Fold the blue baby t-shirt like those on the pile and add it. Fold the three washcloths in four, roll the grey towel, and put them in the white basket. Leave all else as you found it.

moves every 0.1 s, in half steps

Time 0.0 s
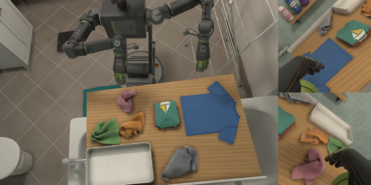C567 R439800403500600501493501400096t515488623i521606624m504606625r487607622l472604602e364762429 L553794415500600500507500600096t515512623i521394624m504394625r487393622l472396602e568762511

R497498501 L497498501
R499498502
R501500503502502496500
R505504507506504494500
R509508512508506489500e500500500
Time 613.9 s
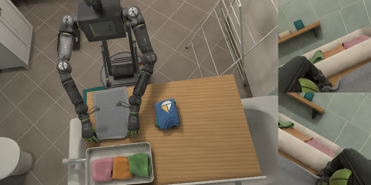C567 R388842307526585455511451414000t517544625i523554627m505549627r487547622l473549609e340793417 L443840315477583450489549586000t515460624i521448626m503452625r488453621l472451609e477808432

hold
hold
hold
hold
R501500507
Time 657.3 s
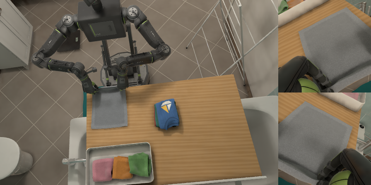C567 R384836394522594526506525403000t516538625i522553626m504552626r489544619l472549609e299790432 L425835397476594523493475597000t519463625i522448626m509448626r489455620l472451609e500807444

R502496492521500502500 L500494491522500501500
R500496491521500502500 L500496491522500501500
R500496491524498502500 L501496489521500502500
R500498491524500502500 L503498490521500502500
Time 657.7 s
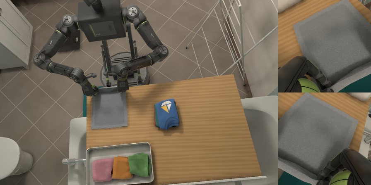C567 R384835392520588542506542409000t516538625i522553626m504552626r489543619l472549609e303789429 L425834395474589539494459591000t519463625i521448626m509448626r489455620l472451609e497805440

R502498492521500502500 L503498490522500501500
R500496491520500502500m501486493 L502496492521500500500
R500496496513500500500 L500496496513500500500
R500498500
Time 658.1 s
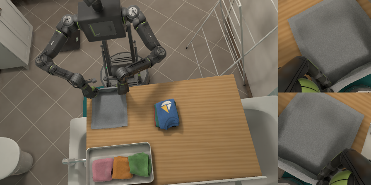C567 R385835391520583553506553415000t517538625i522553626m505552626r489543619l472549609e307789426 L425834393474583550494447585000t519463625i521448626m509448626r489455620l472451609e493804438

hold
hold
hold
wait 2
R500500500
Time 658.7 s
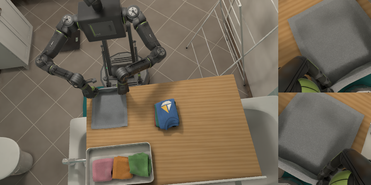C567 R385835391520583552506552415000t517538625i522553626m505553627r489543619l472549609e307789426 L425834393474583549494448585000t519463625i521448626m509448626r489455620l472451609e493804438

hold
hold
hold
R500500496506500501500 L500500496506500501500
R500502491515500501500 L501502489515500501500
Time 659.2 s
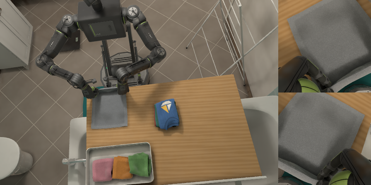C567 R384835390519582554506554416000t517538625i522553626m505553627r489543619l472549609e308789426 L425834393474582551494446584000t519463625i521448626m508448626r489455620l472451609e492804437

R502502488518500501500 L503502486518500501500
R502502488518500501500 L502502488518500501500
R502502488517500502500 L502504488516500500500
R501504489515500501500 L501504489515500501500
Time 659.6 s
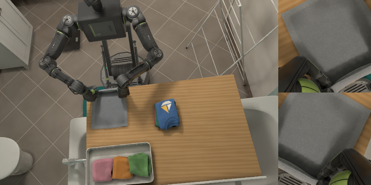C567 R385836388519574565505565424000t517538625i522553626m505552627r489543619l472549609e314790423 L426835390473574562495435576000t519463625i521448626m508448626r489455620l472451609e487803434

R501504489513500500500 L501504489515500501500
R499504488513500500500 L501504489513500500500
R500506487511500501500 L502506488511500501500
R502506488511500501500 L502506488509500500500
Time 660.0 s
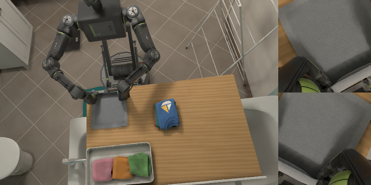C567 R385837385518567572505572431000t517538625i522553626m506552627r489543619l472549609e319790421 L426836387472567569496427569000t519464625i521448626m508448626r489455620l472451609e482802432

R502506488511500501500 L502506488512500499500
R501506489509500500500 L501506489511500501500
R500502496506500501500
L500498500
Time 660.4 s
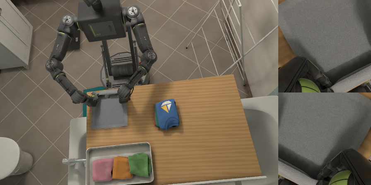C567 R385839382518562576504577436000t517538625i522553626m506552627r489543619l472549609e324791419 L426837385472562573496423564000t519464625i521448626m508448626r489455620l472451609e478801430

hold
hold
hold
hold
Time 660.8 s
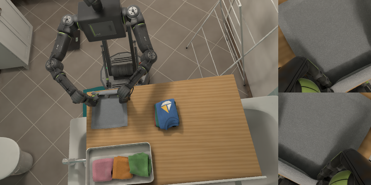C567 R385839382518562576504577437000t517538625i522553626m506552627r489543619l472549609e325791419 L426837385472562573496423564000t519464625i521448626m508448626r489455620l472451609e478800430

R501500498 L501500498503500499500
R500502496503500499500 L502502496
R501502494504500500500 L500502496503500499500
R501502494504500500500 L501504494504500500500
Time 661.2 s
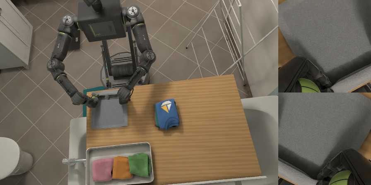C567 R386839381518560578504578438000t517538625i522553626m506552627r489543619l472549609e327791419 L426838383472561575496422562000t519464625i521448626m508448626r489455620l472451609e476800429

R500502496 L501502494e486486492
R499502497503500499500 L500502496503500499500e489484494
R501500498 L500500500502500501500
hold
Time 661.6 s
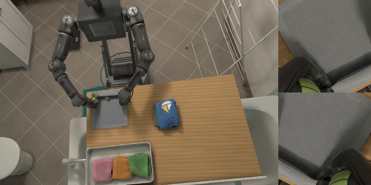C567 R386840380518559579505580440000t517538625i522553626m506552626r489543619l472549609e329791418 L426838382472559576496420560000t519464625i521448626m508448626r489455620l472451609e474798428

hold
hold
R498498504
hold
hold
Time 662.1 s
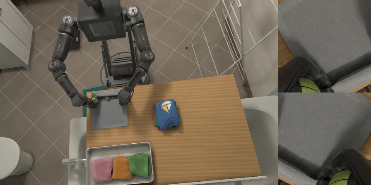C567 R385840380518559579504579439000t517538625i522553626m506552626r489543619l472549609e329791418 L426838382472559576496420560000t519464625i521448626m508448626r489455620l472451609e474798428

hold
R500496500t503538480i498480491m499488494r500502500l500501500 L501496503t501463481i498520490m496511494r499499500l500499500
Rt501521491i499493496m499498497r499509502l498508501 Lt499480491i499507496m496502497r499491501l498493501
R500494500t499499498i500507499m499510499r499517503l499515501 L500494500t497501498i500490500m498491499r499484502l499484501e496486495
R500494500t499490499i501514500m501512499r499520502l500518500 L500494500t497509499i500488499m501488500r499481502l501484500e497480494
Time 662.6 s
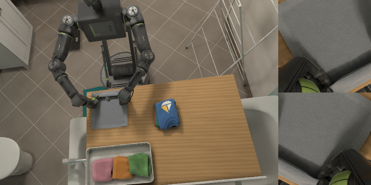C567 R385840379518559579504579439000t516539625i521554626m503554626r488549621l471553610e329791418 L426838382472559576496420560000t518462624i521446626m504448624r488450620l471447610e474797428

R501494498t499487499i500511499m501512499r500513500l501511499 L503494499t497511500i500488499m500486501r500488501l501488499
R501496498m500507500r500507500l501505499 L501494498r500494500l501495499
R502496496t500497500i500501499r500502500 L500496496t500503501i500498501m500496501
R503498495i500499501 L501498494r500499500
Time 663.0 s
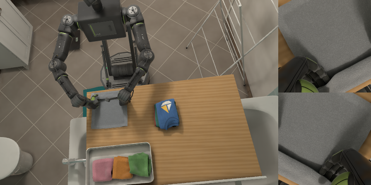C567 R386839378518559579504579439024t515527624i521566625m504565625r488566622l472568609e330791418 L426837381472559576496420560024t515472624i521433625m504434625r488435622l472432609e473795428

R502498492497500501500i500499501 L502498492498500499500i500501500
R501498489 L501498489496500500500
R499498488496500500500m500502501 L501498489494500499500m499500500
R502498488494500499500 L501498489494502499500
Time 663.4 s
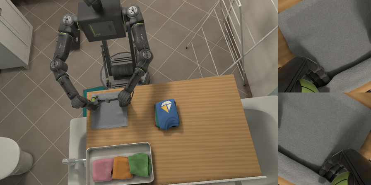C567 R386839376518561578504578438023t515528624i521566626m504565625r488566622l472568609e333790417 L427837378472561574496422562023t515472625i521434625m504434625r488434622l472432609e472794427

R502498488493500501500 L500498487494500499500
R500498487491500500500 L501498485491500500500
R501498485489500499500 L501498485488500501500
R501496485488500498500m500501501 L503496486488500501500
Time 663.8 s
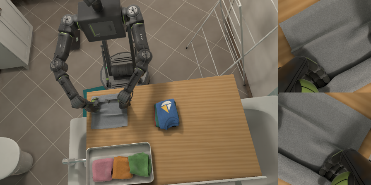C567 R386839372518565573505574433023t515528624i521566626m504566625r488566622l472568609e333789417 L427838375473566570496426567023t515472625i521434625m503435625r488434622l472432609e471793427

R500494487487500500500 L502494488487500500500m501500500
R500494487487500500500e496488500 L502494488487500500500
R502492488487500500500m500499500 L500492487487500500500
R501490489489500499500m500499499 L501490489488500498500
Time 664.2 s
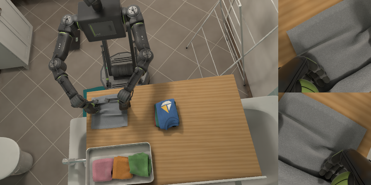C567 R387839368519572567505567426023t515528624i521566626m504567626r488566622l472568609e332787417 L427837371473572564495433574023t515472625i521434625m504434625r488434622l472432609e473792427

R500494496494500499500m500499499 L500494496
hold
R501498503
hold
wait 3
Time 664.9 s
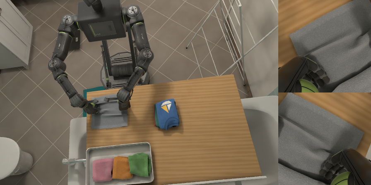C567 R387838367519574565505565424023t515528624i521566626m504566625r488566622l472568609e331787417 L427836370474574562495435576023t515472625i521434625m504434625r488434622l472432609e473792427

R500496504
hold
hold
hold
hold
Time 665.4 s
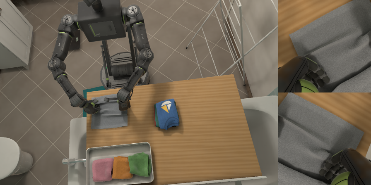C567 R387838367519574565505565424023t515528624i521566626m504566625r488566622l472568609e331787417 L427836370474574562495435576023t515472625i521434625m504434625r488434622l472432609e473792427

R500486504488500501500 L501484503488500501500
R499474506476500498500 L502472505478500499500
R500468509473500499500 L501468510473500499500
R501470512473500499500 L500470513473500499500
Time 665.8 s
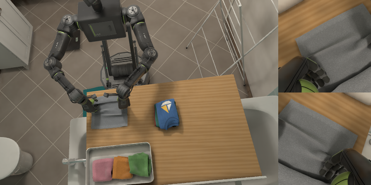C567 R387834367519582554506554416023t515528624i521566626m504566625r488566622l472568609e323785419 L427832370474582551495446584023t515472625i521434625m504434625r488434622l472432609e481792429

R499474515473494499500 L498474517472504496500
R497478519470488500500 L498478520471510496500
R498480521470486502500 L498482524472512494500
R497482526471486503500 L501482528472512494500e538498518
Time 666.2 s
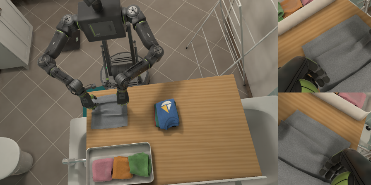C567 R386830370516592535512534407023t515528624i521566626m504566625r488566622l472568609e313784423 L427828373480592533498466594023t515472625i521434625m504434625r488434622l472432609e490793433

R498482529471484503500 L500482530472512494500e536492517
R496484528470484502500 L500482530471512496500
R496486528470486502500e467494519 L498484529471512496500
R496488528471486503500 L498486529472512494500
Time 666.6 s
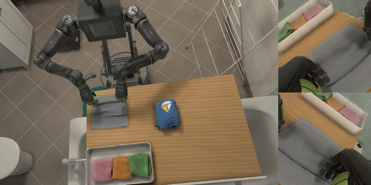C567 R385827375511598515523512403023t515528624i521566626m504566625r488566622l472568609e305783427 L427825378487598513506488599023t515472625i521434625m504434625r488434622l472432609e498792438

R498490529470488500500 L499490531471512496500
R496496532470490497500 L498496533470510497500
R497496535470490497500 L497496535469510499500
R497498535470490497500 L497498535469510499500
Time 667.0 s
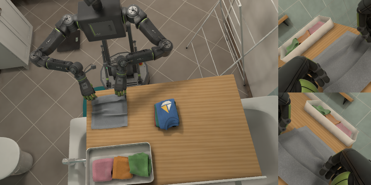C567 R384826381512599492531489406023t515528624i521566626m504566625r488566622l472568609e298785432 L427824384490599490514511598023t515472625i521434625m504434625r488434622l472432609e505794443

R497500535470490497500 L497498535470510497500
R498500533470490497500 L497500535470508497500
R496500532468492496500 L498500533469508499500
R496500532471492496500 L499498531471508498500
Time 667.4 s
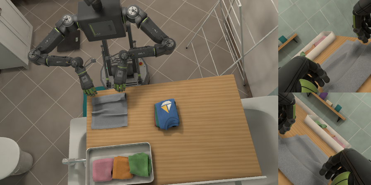C567 R384826386515595473537469412023t515528624i521566626m504566625r488566622l472568609e291790438 L426824390490595470520531593023t515472625i521434625m504434625r488434622l472432609e510799449

R498500521483494498500 L500498521482506499500
hold
hold
L500500500
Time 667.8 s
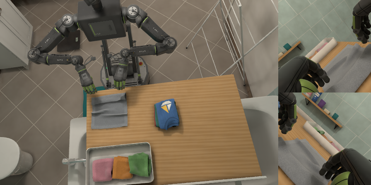C567 R384826389518591463539459417023t515528624i521565626m504566625r488566622l472568609e289792441 L426824393490591460524541588023t515472625i521434625m504434625r488434622l472432609e511801451

hold
R501496503
hold
R502496501e502494496
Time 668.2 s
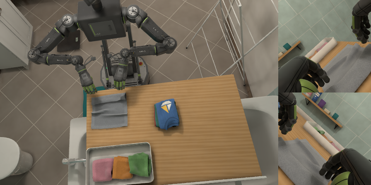C567 R384826389518591464539460417023t515528624i521565626m504566625r488566622l472568609e289792440 L426824393490591460524541588023t515472625i521434625m504434625r488434622l472432609e511801451

Re502492496
hold
hold
Lt504498500i500496501m500499500
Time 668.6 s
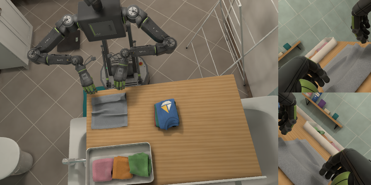C567 R384825389517591464539460417023t515528624i521565626m504566625r488566622l472568609e290791440 L426824393490591460524541588023t515472625i521434625m504434625r488434622l472432609e511801451

Lt527487497i501477501m499488503r500494501l500499500
Lt546468485i503450492m499455503r498473503l497489500
Lt545451469i505440480m500436493r496444493l491469494
Lt521443458i504448472m501433476r495434478l489456484
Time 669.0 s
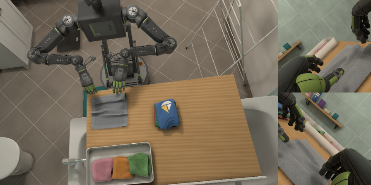C567 R384825389517591464539460417023t515528624i521565626m504566625r488566622l472568609e290791440 L426824393490591460524541588040t567434604i525377614m504380626r485392622l466411607e511801451

Lt497454463i503471480m501459478r497454477l492464482
Lt486472478i501488489l497477483
Lt489489492i500496496m500491491r500491491
Lt494496498i500500499l499494493
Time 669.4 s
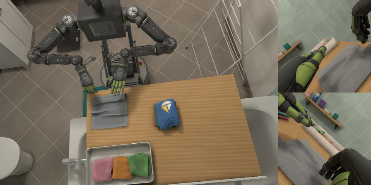C567 R384826389517591464539460417023t515528624i521565626m504566625r488566622l472568609e290791440 L426824393490591460524541588028t557397574i526358599m504349604r482357600l461380588e511801451

Rt504502501i500504500 Li500500499
Rt528515497i501525500m500513504r500506501l500501500 Li500499498m500499499
Rt546533485i503548494m500540504r498527503l497509500
Rt545549469i505566475m500570489r496556493l492530495
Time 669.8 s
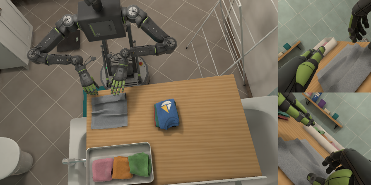C567 R384826389517591464539460417034t553549617i523602624m504593631r486583625l470573609e289791440 L426824393490591460524541588029t556396574i526357597m504346602r482355598l460377585e511801451

Rt520556458i504550474m501565479r496566478l490542486
Rt496545463i502525482l490542478
Rt489526478i501508493l496524484
Rt491510492i501505495m500509491r499508492
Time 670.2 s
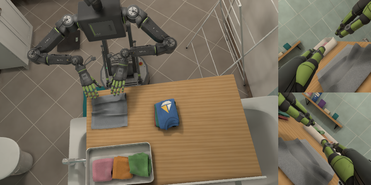C567 R384825389517591464539460417028t560601575i526641600m505646609r483640602l460620589e290791440 L426824393490591460524541588029t556396574i526357597m504346602r482355598l460377585e511801451

Rt494504498m500507492r499505495l501502497
R500504491504500502500i500503496l500502497 L502504492504500500500
R501514473509502505500i500502497 L504516472511498497500
R502522458514504508500l499502497 L505524457516498495500
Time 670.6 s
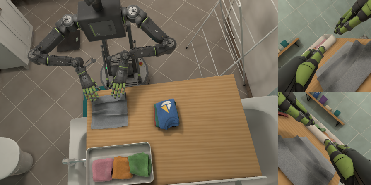C567 R384828385515593468539465415029t555604574i527643598m505653602r482645598l461622586e291791439 L427827389491594466523535591029t556396574i526357597m504346602r482355598l460377585e510801450

R502526454517504507500i500501498 L505528453516498495500e484490480
R502526454515504506500i500501498 L507528454516496495500e484490480
R501524455515502506500i500502497 L507526458516496495500
R502522458515502506500i500502497 L506526460515496497500
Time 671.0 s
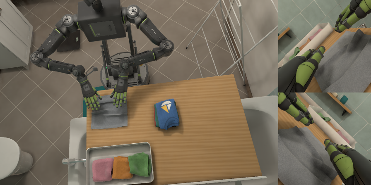C567 R384834375509598480538478410028t555604574i526641600m505653602r482645598l460623585e297790434 L428833379495598478522522595029t556396574i526357597m504346602r482355598l460377585e506799446

R501524460514504508500 L505526462515496497500
R501524464514504508500 L506526464515498497500
R502524471513502505500 L504526471514500496500
R501524478512500504500e522494485 L502524476511500497500
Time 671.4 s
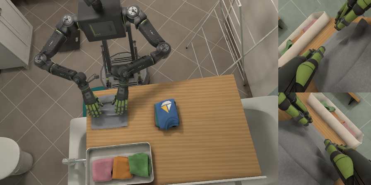C567 R384841368504599491537490408028t555604574i526641600m505653602r482645598l460623585e303790429 L430840371498599490521510597029t556396574i526357597m504346602r482355598l460377585e501799442

R502524480511500506500 L502522480511500497500
R501520482511500506500 L502522483513500498500
R501522485512500504500 L501522485513500498500
R501520489508500502500 L501520489508500498500
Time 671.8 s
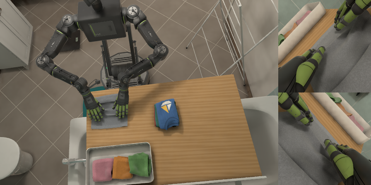C567 R384846364501600500538499407028t555604574i526641600m505653602r482645598l460623585e308789426 L430845368500600499522501598029t556396574i526357597m504346602r482355598l460377585e497799439

R501516494504500502500 L501516494
R501512498 L500514500
R501512503 L501512503
R501508503 L501508503
